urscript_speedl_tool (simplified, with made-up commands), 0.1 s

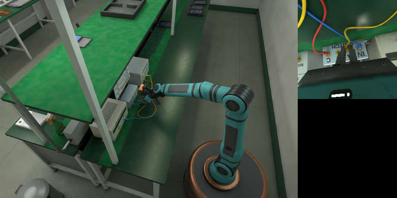R -93 1123 986, -68 70 21, -29 0 -96, 12. Camera 1177, -2 75 66, 100 3 0

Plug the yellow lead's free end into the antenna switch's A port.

speedl(in_tool([-0.002, 0.008, -0.004, 0.02, -0.04, 0.08]), a=5)
rq_move(255)
